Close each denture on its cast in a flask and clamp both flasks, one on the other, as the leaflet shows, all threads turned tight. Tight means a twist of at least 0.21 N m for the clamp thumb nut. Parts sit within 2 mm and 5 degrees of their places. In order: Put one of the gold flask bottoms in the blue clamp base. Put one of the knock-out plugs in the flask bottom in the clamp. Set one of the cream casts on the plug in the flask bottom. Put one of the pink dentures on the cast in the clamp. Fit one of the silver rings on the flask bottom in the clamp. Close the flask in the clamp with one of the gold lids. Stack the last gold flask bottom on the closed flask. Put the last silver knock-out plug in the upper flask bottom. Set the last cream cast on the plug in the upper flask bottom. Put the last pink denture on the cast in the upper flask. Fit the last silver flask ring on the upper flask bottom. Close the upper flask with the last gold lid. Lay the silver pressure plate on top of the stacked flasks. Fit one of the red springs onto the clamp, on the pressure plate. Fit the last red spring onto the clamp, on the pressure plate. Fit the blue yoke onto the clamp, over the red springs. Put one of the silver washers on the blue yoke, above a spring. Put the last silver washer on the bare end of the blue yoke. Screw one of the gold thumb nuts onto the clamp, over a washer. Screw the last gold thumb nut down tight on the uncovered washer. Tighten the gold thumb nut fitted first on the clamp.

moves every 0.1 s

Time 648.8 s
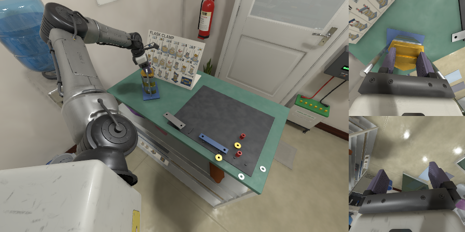C552 R586600161500600500512500401094e532565100 L459629437529596506521500402049e416547368 E583553

hold
hold
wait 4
L500501501500499500500
L500504501
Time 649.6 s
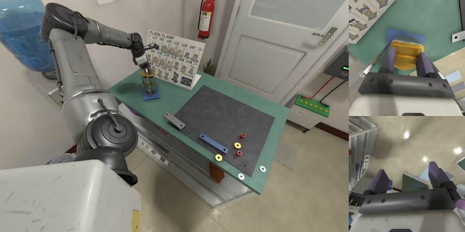C552 R586600161500600500512500401094e532565100 L459630437529596506521500402049e416547368 E583553

L500507500
L500508500
L500506500
hold
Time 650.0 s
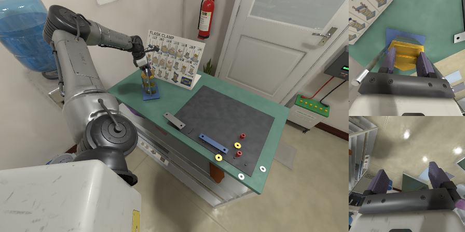C552 R586600161500600500512500401094e532565100 L459633437529595506522500402049e417549369 E583553

hold
hold
L500500500500500500511
hold
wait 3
